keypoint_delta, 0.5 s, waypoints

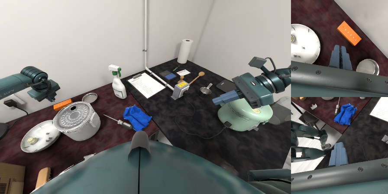R 274 284 239, -70 71 8, 12 1 99, 0. L -552 428 377, -41 90 15, 38 1 92, 4. Base. Head -2 47. Camera 580, 0 74 68, 100 0 0

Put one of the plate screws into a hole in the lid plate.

R500500500499500495501500504 L591456455504500503501500495 B500500500
